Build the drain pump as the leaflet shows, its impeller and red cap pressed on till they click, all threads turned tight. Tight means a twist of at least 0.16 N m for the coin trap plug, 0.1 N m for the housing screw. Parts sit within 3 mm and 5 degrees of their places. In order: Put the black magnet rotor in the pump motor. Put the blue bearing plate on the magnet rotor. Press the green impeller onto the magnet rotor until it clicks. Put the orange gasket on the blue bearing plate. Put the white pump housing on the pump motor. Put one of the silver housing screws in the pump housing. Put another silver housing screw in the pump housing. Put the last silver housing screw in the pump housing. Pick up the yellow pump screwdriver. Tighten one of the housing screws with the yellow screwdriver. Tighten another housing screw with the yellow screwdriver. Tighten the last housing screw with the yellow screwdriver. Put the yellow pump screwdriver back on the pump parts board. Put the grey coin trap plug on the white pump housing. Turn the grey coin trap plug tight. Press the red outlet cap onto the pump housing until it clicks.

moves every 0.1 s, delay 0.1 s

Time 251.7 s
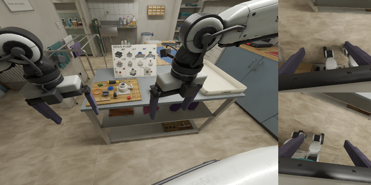C543 R530578303500600500595500530128e602494291 L440584300500600500595500530128e384527252 E483544

hold
B500500495
B500500483
B500500466
R501500500 B500500451
L502500501 B500500441
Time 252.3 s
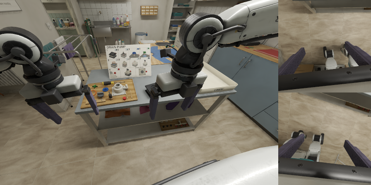C543 R530578303500600500595500530128e600494293 L440584301500600500595500530128e383527250 E483544

R501500500 B500500435
B500500434
B500500437
B500500444
B500500456
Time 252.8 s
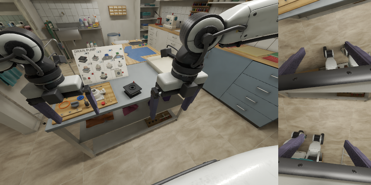C543 R530578303500600500595500530128e600494293 L441584301500600500595500530128e383527250 E483544

B500500471
L499500499 B500500488
R499500500 L498500499 B506500497
B517500497
B530500492
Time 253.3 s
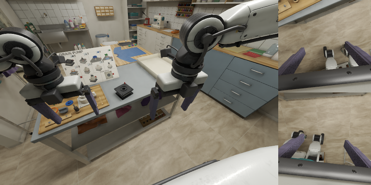C543 R530578303500600500595500530128e602494291 L440583301500600500595500530128e384527252 E483544

B542499488
B551499485
B557499483
B560499482
B561499482
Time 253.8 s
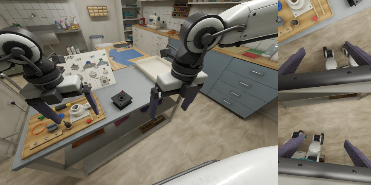C543 R530578303500600500595500530128e603494289 L440584301500600500595500530128e384527248 E483544

R500500500 B559499483
B555500485
B547500487
B537499489
B525499492
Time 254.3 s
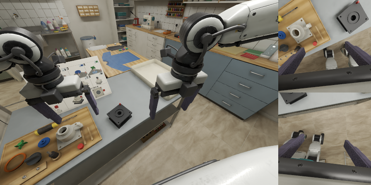C543 R530578303500600500595500530128e603494289 L440584300500600500595500530128e384527249 E483544

B512500496
hold
hold
hold
hold
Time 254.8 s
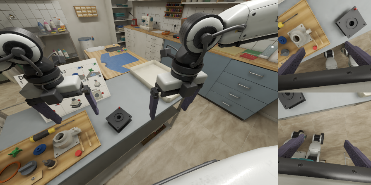C543 R530578303500600500595500530128e602494292 L440584301500600500595500530128e384527253 E483544

hold
hold
hold
E510502
E534506
E567512
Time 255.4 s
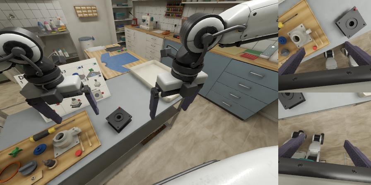C543 R530578303500600500595500530128e602494291 L440584301500600500595500530128e384527252 E483544

E598518
E620521
E627523
E618521
E593517
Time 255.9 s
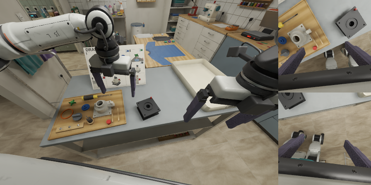C549 R562576280500600500598500479128e619492234 L483582323500600500598500479128e410525309 E513549

E558510
hold
hold
hold
hold
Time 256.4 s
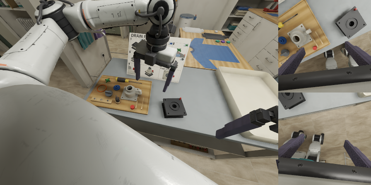C552 R575575258500600500585500448128e614491196 L514581324500600500586500448128e441524335 E532552

hold
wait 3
R502499499500501500500
R505499499500502499500
R508498498500503499500
R510497497501503498500e497497491
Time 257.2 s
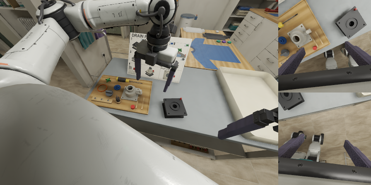C552 R577575258501600500584500446128e614491195 L515581324500600500585500448128e441524335 E532552

R512496497501504498500e496495489
R513495496501505498500e497496488
R516495495501507498500e497497486
R518494493501507498500e496498484
R519493492501508498500e496499482
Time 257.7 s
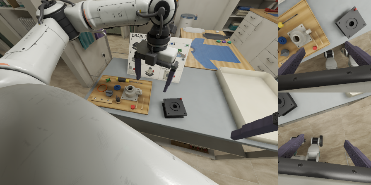C552 R584573256504600502578498438128e613489189 L515581324500600500585500448128e441524335 E532552

R519493492502509498500e495499481
R520493490502509498500e495500479
R520492488502509498500e495502478
R520493488502510498500e495503477
R519493487502511499500e494504477
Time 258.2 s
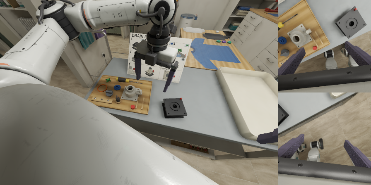C552 R594569251507600505568498427128e611490177 L515581324500600500585500448128e441524335 E532552

R518494486502511500500e494506476
R517495485503510501500e494508475
R515496485503510502500e495511475
R513497486503510502500e496513477
R512499487503510503500e497515478
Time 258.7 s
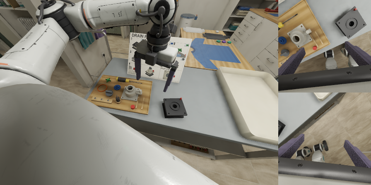C552 R604566243507599509552504414128e608495163 L515580324500600500585500448128e441524335 E532552

R510500488504509503500e497517479
R507501488504508504500e498520482
R504503489503508505500
R503505492503507505500e500521487
R501506495503505506500e502523489
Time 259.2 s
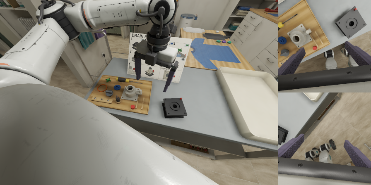C552 R609566236500599516534515407128e607506151 L515581324500600500585500448128e441524335 E532552

R498506497503504506500e503523492
R497506499503503506500e504523495
R495506501502501506500e507525498
R494507503502500506500e508526501
R493507505502499505500e508523504
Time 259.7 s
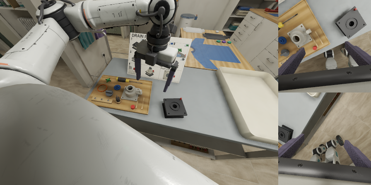C552 R607570236489597522527525407128e609519147 L515581324500600500585500448128e441524335 E532552

R492505506501498504500e509519507
R491504507500498504500e510517509
R490504507500497504500e511516512
R491504508500496503500e510513512
R492503508499496501500e510508513
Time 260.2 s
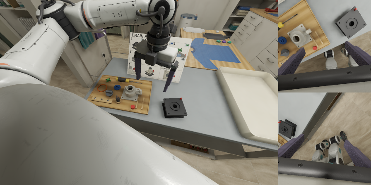C552 R602572239480595523529528408128e614530151 L515581324500600500585500448128e441524335 E532552

R492502507499496501500e510506514
R493500507499495500500
R494500506498495499500
R495500506497496498500e508500515
R497499505497496498500
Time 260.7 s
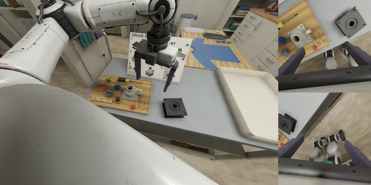C552 R599573243478596518536525410128e619533159 L515580324500600500585500448128e441524335 E532552

R498499503497496497500
R499499502497497496500
R500498502497497496500
R501497501497497496500
R502497500496498495500
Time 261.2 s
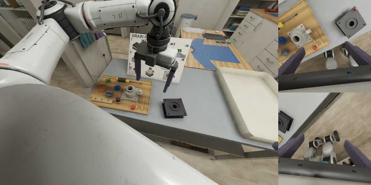C552 R598573245484598511544517412128e623535168 L515581324500600500585500448128e441524335 E532552

R503497499496499495500
R504497499497499496500
R504496499497499496500e494458491 Le500500499
R504497498497499496500e493455490
R506495497497500495500e493459490
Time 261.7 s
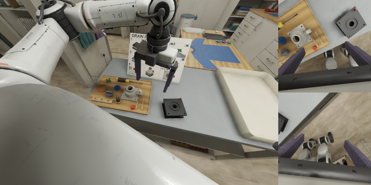C552 R599571245491599505548509413128e625533174 L515581324500600500585500448128e441524335 E532552

R508494495497502495500e493465492
R509494494497502495500e494473494
R507495495498501496500e496484497
R504497498499500497500e499495500
R502499499499500498500e499495502
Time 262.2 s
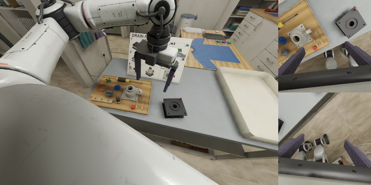C552 R602569243498600501547502412128e623520172 L515581324500600500585500448128e441524335 E532552

Re499496501
R501499500
hold
hold
hold
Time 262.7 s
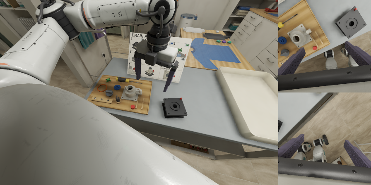C552 R602568243500600500547500412128e622518172 L515580324500600500585500448128e441523335 E532552

L493498501500499500460
L483497502500497500460
L469497504500495500460
L457497506500493500460
L450498507500492500460
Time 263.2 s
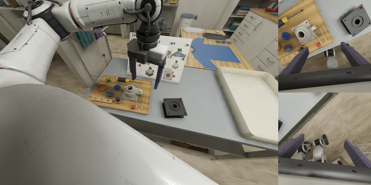C552 R602568243500600500547501412128e622518172 L505579325500600500588500453092e433524334 E532552

L447501508500491500460
L447507508500491501460
L449515507499491501473
L456528506499491501500
L465539505500491501500
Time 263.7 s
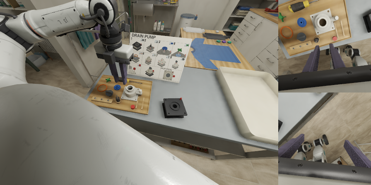C552 R602568243500600500547501412128e623518172 L476584329501600500595499469032e405529323 E532552

L477544503500492501500
L487544502500493500500
L494534501501495500500
L498521500501496500500
L500510500
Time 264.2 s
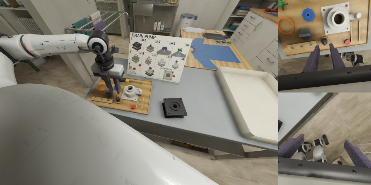C552 R602568243500600500547501412128e623518172 L467605330500600500598500481032e394536314 E532552

hold
hold
hold
L501504500
L501510500
L500517500e502500502
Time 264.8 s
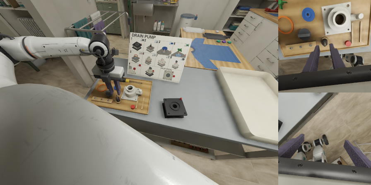C552 R602568243500600500547501412128e623518172 L467607330500600500598500482032e394536314 E532552

L500521500
L500518500500500500500
L500512500
L500505500
hold
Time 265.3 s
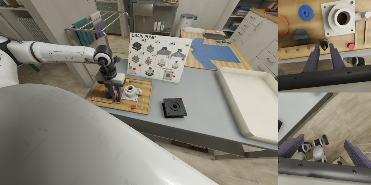C552 R602568243500600500547500412128e623518172 L467617330500600500598500482032e395537315 E532552

L500500500
hold
L500500500500500500468
hold
hold
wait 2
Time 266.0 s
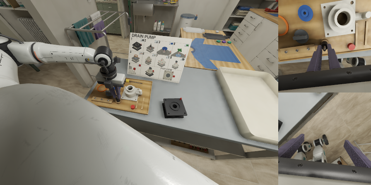C552 R602568243500600500547501412128e623518172 L467617331500600500598500482008e395538315 E532552

hold
L500499500
L500491500
L501480500
L508466499
L518458497
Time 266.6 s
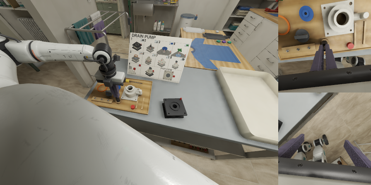C552 R602568243500600500547500412128e623518172 L467613330500600500598500482007e394537315 E532552

L535465494500501500500
Re500500499 L549478491e546490532
R500501500 L557489490499502500500
L559495490
L559499490500501499500
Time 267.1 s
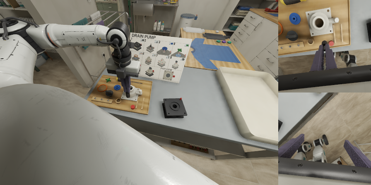C552 R602569243500600500547500412128e622518172 L488597327499600500598500481007e413532328 E532552

L559500489
L559500489501501499500e562497509
L559500490e560496504
L559500490500501499500e558498499
L559502490
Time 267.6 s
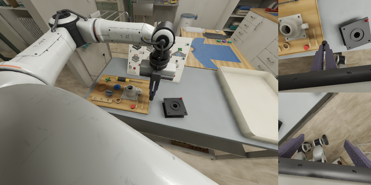C552 R602568243500600500547500412128e622518172 L521596321499600500598501479007e448530336 E532552

L557504490500501499500
L553505491500502499500
L539507494
L523508497
L510506499
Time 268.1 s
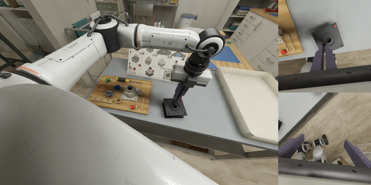C552 R602569243500600500547500412128e622518172 L549599316499600499597501477007e476532330 E532552

L503502500
hold
hold
L499506501
L499513502
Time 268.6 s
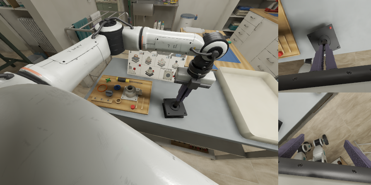C552 R602568243500600500547501412128e623518172 L552601316500600500597500477007e478533330 E532552

L499519501
L500522500
L500523500
L500521500
L500516500
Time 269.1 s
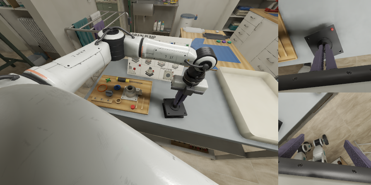C552 R602568243500600500547501412128e623518172 L552612316500600500597500477007e478538330 E532552

L500510500
L500505500
hold
hold
L500500500500500500535
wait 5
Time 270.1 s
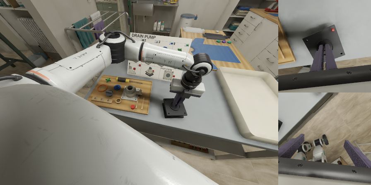C552 R602569243500600500547500412128e623518172 L552616316500600500597500477007e478541329 E532552

hold
hold
hold
hold
L500495500
L500486500
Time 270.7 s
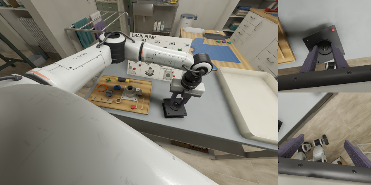C552 R602568243500600500547500412128e623518172 L552616316500600500597500477042e478541329 E532552

L490479505
L473478513500498500500
L458483521500496500500
L450491525500496500500
L447497526500497500500
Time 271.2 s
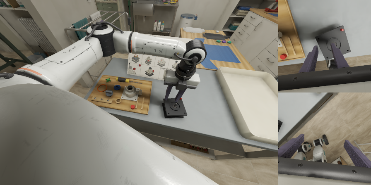C552 R602569243500600500547501412128e622519172 L541606322500600500598500480042e467536334 E532552

L446499526500497501500
L446500527500496501500
L446501527500496501500
L445501526499496501500e448497493
L445500526499496501500e450496489
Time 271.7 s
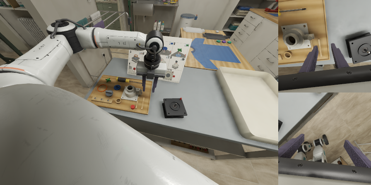C552 R602569243500600500547501412128e623519172 L511606336501600500599499487042e436536335 E532552

L446500527500497501500e453498485
L446501527500497501500
L447503527500496501500
L447507526500496500500
L450515525501496500500
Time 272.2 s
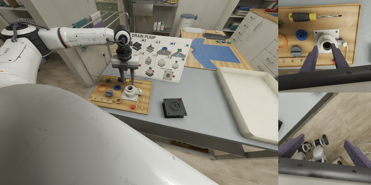C552 R602569243500600500547501412128e623519172 L481606351500600499600500493042e410535326 E532552

L455524522501496501500
L467528516500497501500
L483525508
L494517503
L499508501
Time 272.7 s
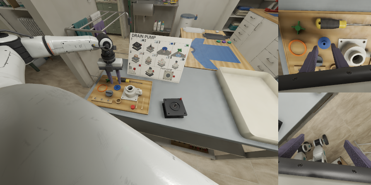C552 R602569243500600500547501412128e623519172 L461618360500600499600500499042e399538319 E532552

hold
L500499500500499500500
hold
hold
hold
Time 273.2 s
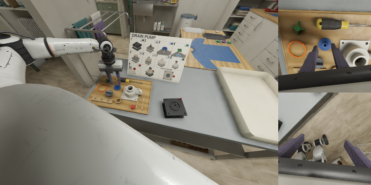C552 R602569243500600500547500412128e623519172 L460620361500600500600500500042e399538319 E532552

L501509499
L502517499
L501519500
L500516500
L501510500
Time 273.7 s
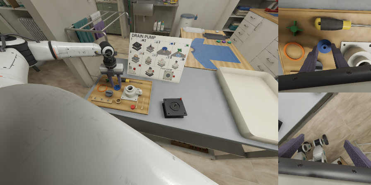C552 R602569243500600500547500412128e623519172 L460627361500600500600500500042e400540320 E532552

hold
L500500500
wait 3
L500500500500500500460
L500500500500500500460
L500500500500500500460
hold
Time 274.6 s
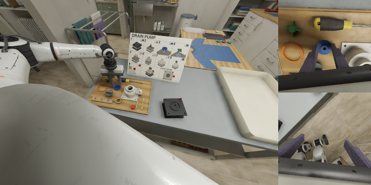C552 R602569243500600500547500412128e623519172 L461628360500600500600500500039e401541320 E532552

L500500500500500500472
hold
L500495500
L500485500
L504471498
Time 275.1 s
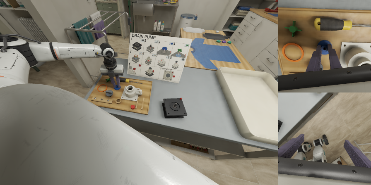C552 R602569243500600500547500412128e623519172 L461627360500600500600500500021e400541320 E532552

L511458494e501488502
L523456488e508487507
L537464482
L548476477500499500500
L553487474
